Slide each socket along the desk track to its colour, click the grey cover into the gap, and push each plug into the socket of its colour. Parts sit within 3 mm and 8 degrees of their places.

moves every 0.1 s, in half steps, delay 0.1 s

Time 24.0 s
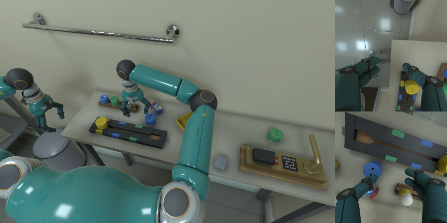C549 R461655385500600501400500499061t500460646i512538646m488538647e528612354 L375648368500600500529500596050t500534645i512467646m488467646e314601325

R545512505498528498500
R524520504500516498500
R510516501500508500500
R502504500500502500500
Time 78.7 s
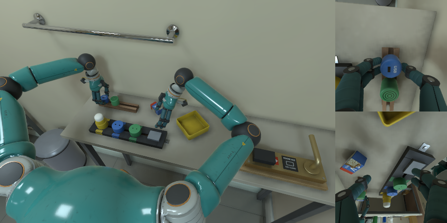C549 R483658380453588494513500401089t500446646i512553646m488553647e561631334 L410666422501600505529495596039t500529646i512472647m488474647e353601369

Lt500493498i500505499m500504499
Lt500493499i500506499m500505499
hold
hold
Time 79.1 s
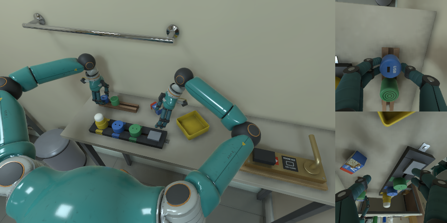C549 R483658380453588494513500401089t500446646i512553646m488553647e561631334 L410666422501600505529495596037t500527646i512472647m488473647e353601369

L500486500t500493498
L500470500
L505450493
L510436481m500506498
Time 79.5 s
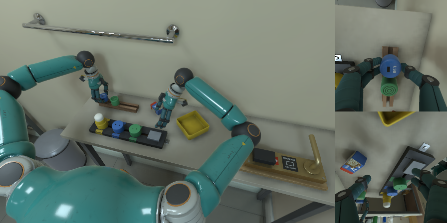C549 R483658380453588494513500401089t500446646i512553646m488553647e561631334 L410660421501600505529495596037t500527646i512472647m488473647e353599369

L520430460i500507498
L532436440e498462482
L542458423m500506499e501468486
L550482414e501478490
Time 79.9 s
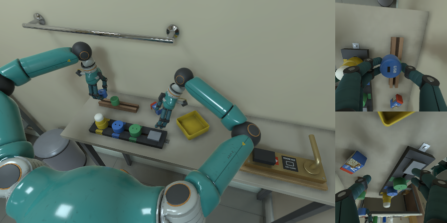C549 R483658380453588494513500401089t500446646i512553646m488553647e561631334 L417647409501600506529494596037t500527646i512473646m488474646e352592365

L551496412498500498500e505482493
L553500410t500492498
L553500410t500491498
L551502412
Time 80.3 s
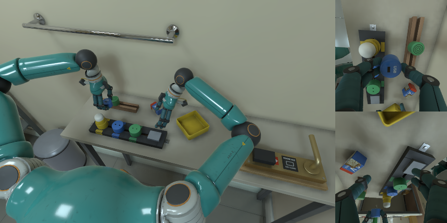C549 R483658380453588494513500401089t500446646i512553646m488553647e561631334 L427646391502600505529494596037t500527646i512473646m488474647e354589364

L546508423t500490497i500507498m500507498
L538514438
L522522462
L510526483500500498500
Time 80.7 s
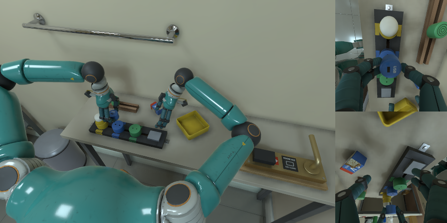C549 R483658380453588494513500401089t500446646i512553646m488553647e561631334 L436649376502600505529495596036t500527645i512473646m488474646e359586366

L502518496
L500506500
hold
hold
hold
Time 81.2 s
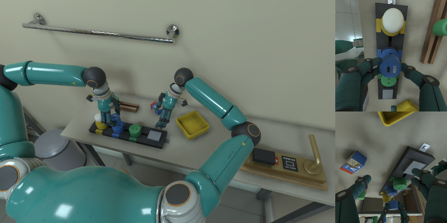C549 R483658380453588494513500401089t500446646i512553646m488553647e561631334 L436652375502600505529494596036t500527645i512473646m488474646e360587366

L500506502t500485496i500512497m500511497
L500512502498502502500t500478492i500518495m500517495
L498514502498502504500t500477492i500519495m500518495e506500503
L498514502e506498501
L500508500500502502500
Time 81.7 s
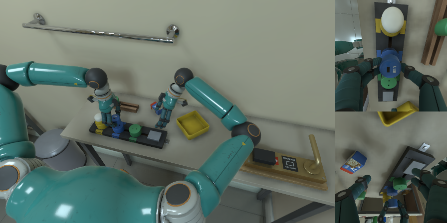C549 R483658380453588494513500401089t500446646i512553646m488553647e561631334 L436654375501600504529496596035t500526645i512473646m488474646e361587367

hold
hold
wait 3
L502502500
L502504498
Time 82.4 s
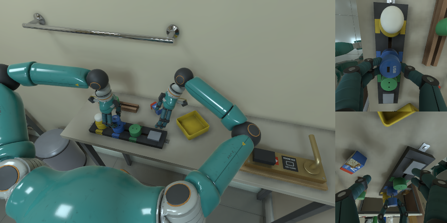C549 R483658380453588494513500401089t500446646i512553646m488553647e561631334 L436655375500600504530496595035t500526645i512473646m488474646e361587367

L500508498
L500514500
L500520500498498500500
L500522500
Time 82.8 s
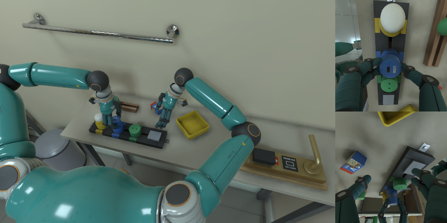C549 R483658380453588494513500401089t500446646i512553646m488553647e561631334 L436657375500600504530496595035t500526645i512473646m488474646e362588368

L500526500
L498528500
L498530500
L498526500
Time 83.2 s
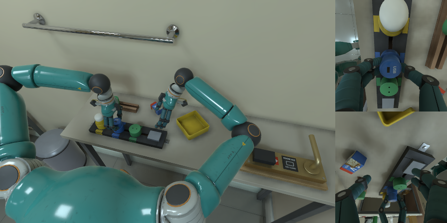C549 R483658379453588494513500401089t500446646i512553646m488553647e561631334 L436660375500600504529496595035t500526645i512473646m488475646e362589369

L498524500
L498518500
L498512500
L498506500
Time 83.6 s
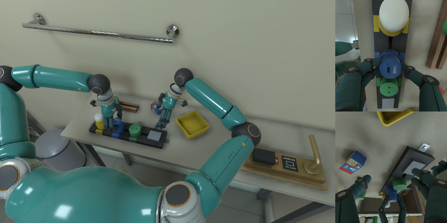C549 R483658379453588494513500401089t500446646i512553646m488553647e561631334 L436660375501600504529496595035t500526645i512474646m488475646e362590369

L500500500
L500500500
hold
hold
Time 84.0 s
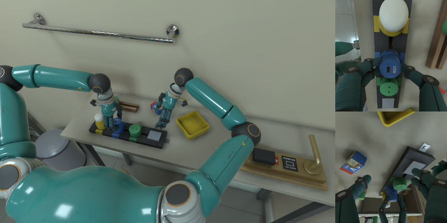C549 R483658380453588494513500401089t500446646i512553646m488553647e561631334 L436660375500600503529497596035t500526645i512473646m488475646e362590369

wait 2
Lt500488497i500509498m500509498
Lt500501500i500501500m500501500
Lt500501500i500499500m500499500
Lt500502500i500497500m500497500
Lt500503500i500496500m500496500
Lt500506500i500493500m500493500
Lt500507500
Lt500505500i500497500
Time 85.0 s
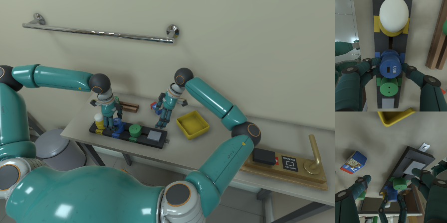C549 R483658380453588494513500401089t500446646i512553646m488553647e561631334 L436660375500600503529497596044t500530645i512469647m488470647e362590369

Lt500502500
hold
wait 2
L500486500
L500472500
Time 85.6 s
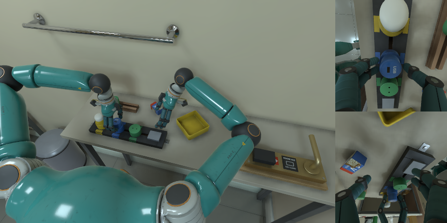C549 R483658380453588494513500401089t500446646i512553646m488553647e561631334 L436660375500600503529497596052t500535645i512466647m488466647e362590369

L498452500
L490440503t500499500i500501500m500501500e488474481
L464448518e467482475
L441466536
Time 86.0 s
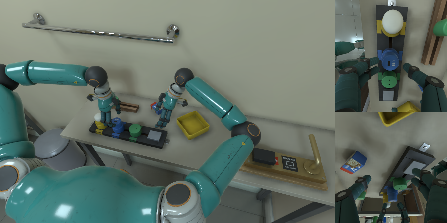C549 R483658380453588494513500401089t500446646i512553646m488553647e561631334 L435648376500600504529496596051t500535645i512466647m488466647e358585365

L448484564500500500500
L471496587502500500500
L488500598
L496502601502500500500
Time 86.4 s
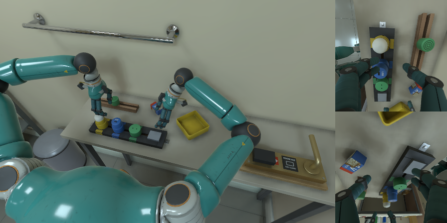C549 R482658380454588494513500401089t500446646i512553646m488553647e561631334 L426645388501600504529496596051t500534645i512466647m488467647e354588364

L498504599e532510521
L498510595502498500500
L498528575
L499546550
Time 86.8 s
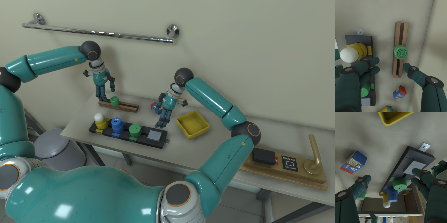C549 R483657380454588494513500401089t500446646i512553646m488553647e561631334 L425646410501600504529496596050t500534645i512466647m488467647e360591369

L501544526502500498500
L501532508
L498516500502500500500
L500506500
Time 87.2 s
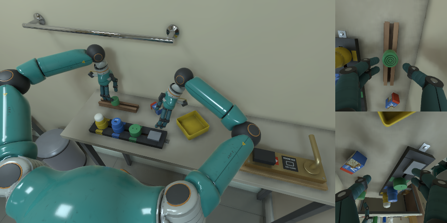C549 R483658380453588494513500401089t500446646i512553646m488553647e561631334 L425655417502600504529495596050t500534645i512466647m488467647e362596371

hold
hold
hold
L502510500
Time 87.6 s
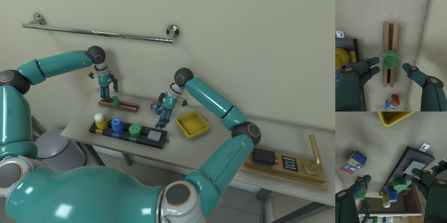C549 R483658380453588494513500401089t500446646i512553646m488553647e561631334 L425656417502600505529495596050t500534645i512466647m488467647e362596371

L502522500
L502534500
L500540500
L500536500
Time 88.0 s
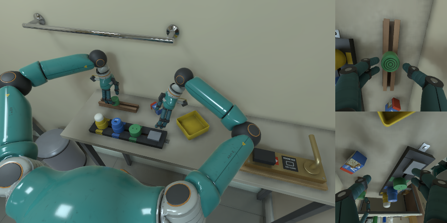C549 R483658380453588494513500401089t500446646i512553646m488553647e561631334 L425662417502600505529495596050t500534645i512466647m488467647e362599372

L500528500
L500514500
hold
L500500500
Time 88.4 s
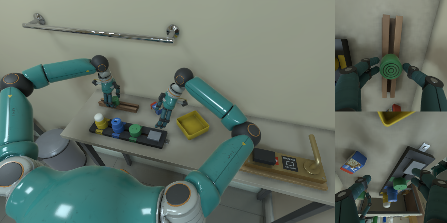C549 R483658380453588494513500401089t500446646i512553646m488553647e561631334 L425666417502600505529495596050t500534645i512466647m488467647e362600373

Lt500496500i500504500m500504500
Lt500495500i500505500m500505500
Lt500495500i500505500m500505500
Lt500495500i500505500m500505500
Lt500495500i500505500m500505500
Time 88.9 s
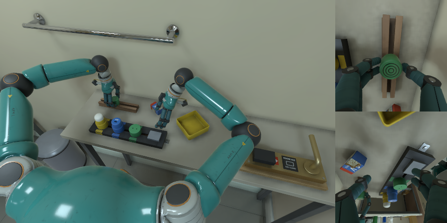C549 R483658380453588494513500401089t500446646i512553646m488553647e561631334 L425666417502600505529495596042t500530645i512471647m488471647e362600373

Lt500495500i500505500m500505500
Lt500501500i500500499m500505500
Lt500497499i500503499m500502499
Lt500493498i500505499m500504499
Lt500490498i500506499
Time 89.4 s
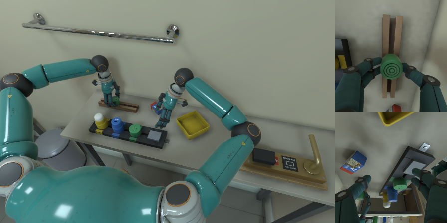C549 R483658380453588494513500401089t500446646i512553646m488553647e561631334 L425666417502600505529495596039t500529646i512472647m488475647e362600373

Lt500492498i500505499
Lm500504499
Li500506499m500505499
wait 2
L500488500
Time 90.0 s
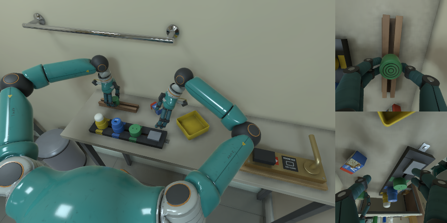C549 R483658380453588494513500401089t500446646i512553646m488553647e561631334 L425666417502600505529495596037t500527645i512472647m488474647e362600373

L500470500
L504446496t500493498i500507498m500506498
L511434485e507464489
L526442459
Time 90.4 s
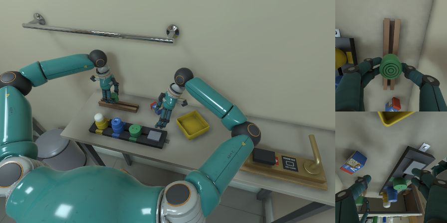C549 R483658380453588494513500401089t500446646i512553646m488553647e561631334 L426656416502600505529495596037t500527645i512473647m488475646e362595371

L543458433t500492498
L556480418
L559494413
L559500413t500491498
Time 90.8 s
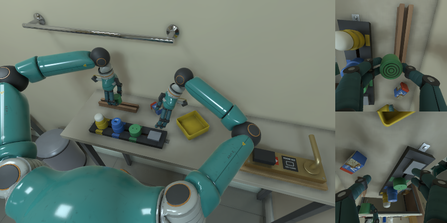C549 R483658380453588494513500401089t500446646i512553646m488553647e561631334 L436650401501600505528495596037t500527645i512473646m488475646e364591370

L559498413
L557500412i500507499
L557500414500500498500e540478498
L552500422e544476496
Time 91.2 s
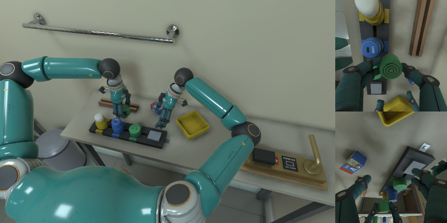C549 R483658380453588494513500401089t500446646i512553646m488553647e561631334 L448650382501600505528494596037t500527645i512473647m488475646e372587370

L545500433
L531506453
L517512472
L507508489
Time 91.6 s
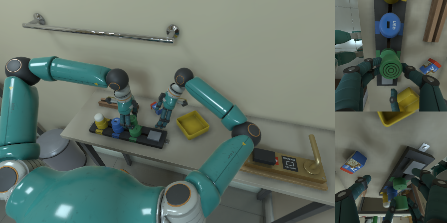C549 R483658380453588494513500401089t500446646i512553646m488553647e561631334 L457651369502600506528494596036t500527645i512473647m488475646e381583370

L502502498
hold
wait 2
L500506502498506502500t500485495i500512497m500511497
L500512502498510504500t500478492i500518495m500517495
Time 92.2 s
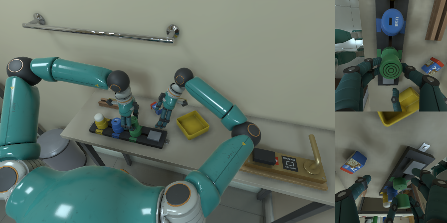C549 R483658380453588494513500401089t500446646i512553646m488553647e561631334 L457652368502600505528494596036t500527645i512473647m488475646e382583370

L500514502500512504500t500477492
L500512502500512502500i500519494m500517495
L500508500498508502500t500478492m500517495
hold
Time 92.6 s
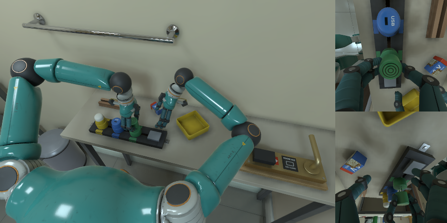C549 R483658380453588494513500401089t500446646i512553646m488553647e561631334 L457654369500600505537496593035t500526645i512473647m488475646e383585371

hold
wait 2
L500500500
L500502500500500502500
L500506500
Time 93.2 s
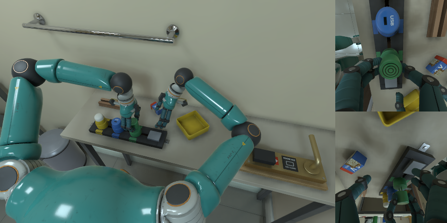C549 R483658380453588494513500401089t500446646i512553646m488553647e561631334 L457655369499600504538497593035t500526645i512473647m488475646e383586371

L500510500
L500514500
L500518500
L500522500
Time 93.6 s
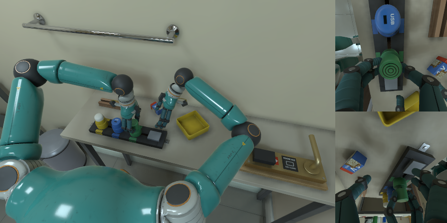C549 R483658380453588494513500401089t500446646i512553646m488553647e561631334 L457657369499600504538497593035t500526645i512473647m488475646e384586372

L500526500
L498528500
L498530500
hold
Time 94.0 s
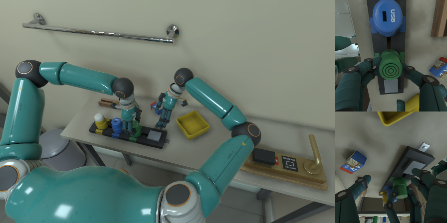C549 R483658379453588494513500401089t500446646i512553646m488553647e561631334 L457660368499600505538496593034t500526645i512473646m488475646e384588373

hold
L498518500
L498512500
L498506500
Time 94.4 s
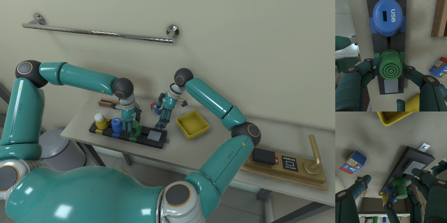C549 R483658379453588494513500401089t500446646i512553646m488553647e561631334 L457660368499600504538496593034t500526645i512473646m488476646e384588373

L500500500
L500500500
hold
hold
hold
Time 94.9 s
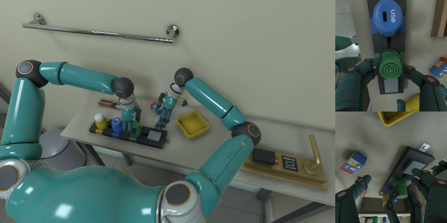C549 R483658380453588494513500401089t500446646i512553646m488553647e561631334 L457660368499600504538497593035t500526645i512473646m488475646e384588373

hold
Lt500488497i500509498m500509498
Lt500501500i500501500m500501500
Lt500501500i500499500m500499500
Lt500502500i500497500m500497500
Lt500503500i500496500m500496500
Lt500506500i500494500m500493500
Lt500506500m500493500
Li500497500
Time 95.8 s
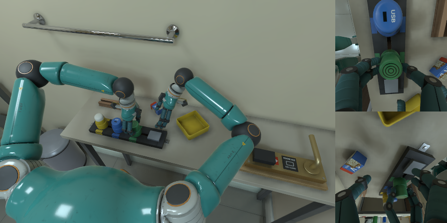C549 R483658380453588494513500401089t500446646i512553646m488553647e561631334 L457660368498600504538497593046t500532645i512468646m488470646e384588373

hold
hold
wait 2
R510492497502500496500 L500488500
R523484492501500492500 L500474500
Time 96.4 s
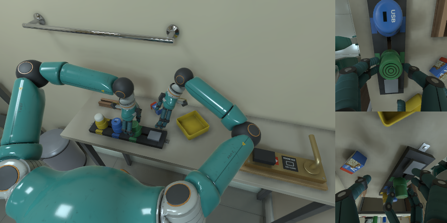C549 R483658380453588494513500401089t500446646i512553646m488553647e561631334 L457660368498600504538497593052t500535645i512466646m488466646e384588373

R539472486501500488500 L500454500
R552464483502500482500 L498438500t500505500i500495500m500496500e492468483
R558460482504500479500 L486426503m500495500
R556460480502500480500 L475422507
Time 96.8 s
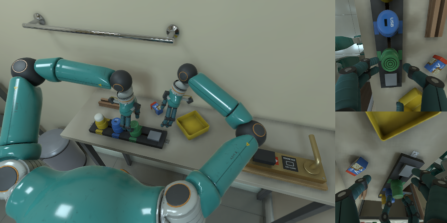C549 R491652377462592496512500401089t500446646i512553646m488553647e564625332 L457650369499600504538497593053t500535645i512466646m488466646e383583370

R545470485500500484500 L459438512498500500500
R529480491501498490500 L451458515
R514490497499498494500 L459476512
L471486507
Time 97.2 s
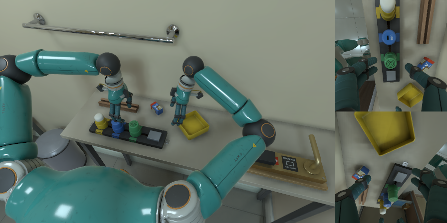C549 R501646374473596497513500401089t500446646i512553646m488553647e566620328 L449637371499600504538497593061t500539645i512462646m488462646e375579367

L486494503
hold
hold
hold
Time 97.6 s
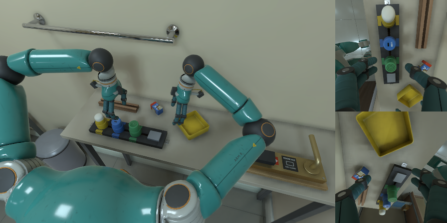C549 R502645374474597496513500401089t500446646i512553646m488553647e566619329 L445635372499600503538497593061t500539645i512462646m488461646e371579366

hold
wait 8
L498500500
hold
hold
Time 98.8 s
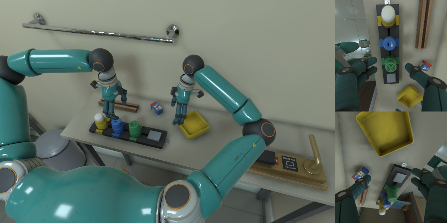C549 R502645374474597496513500401089t500446646i512553646m488553647e566619329 L445635372498600503538497593061t500539645i512462646m488461646e371579366

done
